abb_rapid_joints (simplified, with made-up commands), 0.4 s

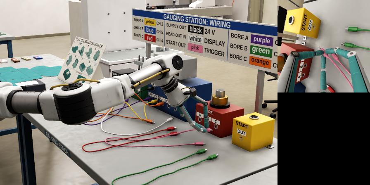R joints 117 59 -95 81 -105 66 35, 805 -391 922, 61 -11 -78, -77 15 -62, 7, tips 0 -7 198, 10 5 199, -11 5 199. Torso joints 184. Base. Camera 61 -1521 1447, 38 88 -28, 92 -40 -1
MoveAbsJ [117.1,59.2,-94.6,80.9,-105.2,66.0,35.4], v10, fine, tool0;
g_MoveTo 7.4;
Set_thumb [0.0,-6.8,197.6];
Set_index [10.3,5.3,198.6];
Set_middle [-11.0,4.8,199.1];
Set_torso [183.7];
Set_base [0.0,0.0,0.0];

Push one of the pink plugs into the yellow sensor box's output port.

MoveAbsJ [107.7,65.3,-89.4,68.5,-87.8,51.1,-3.0], v200, fine, tool0;
g_MoveTo 0.0;
Set_thumb [0.0,-1.4,196.1];
Set_index [-9.7,0.2,190.6];
Set_middle [10.0,-0.2,191.1];
Set_base [-0.1,-0.1,0.0];
